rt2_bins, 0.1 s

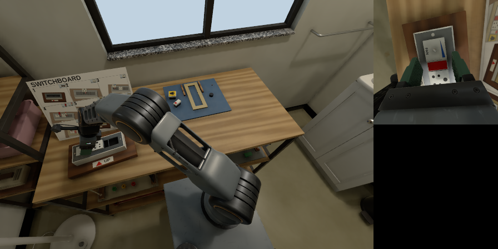R 424 494 102, -6 52 -85, 99 12 0, 61. Base. Camera 9 148 713, 55 -15 -82, -26 -97 0

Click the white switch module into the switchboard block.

0 133 114 131 124 127 124 91 128 128 128
